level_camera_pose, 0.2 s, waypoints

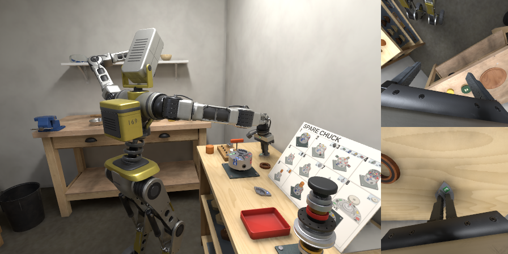R 425 479 1067, 19 98 7, -37 0 93, 7. L -319 98 1386, 0 100 0, -78 0 62, 110. Base. Camera 509, -1 28 96, 100 3 0
R606620517519598507463500593007 L420525596500600500422500562110 B500500500

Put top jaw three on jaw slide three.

R606610517519598508461500592000
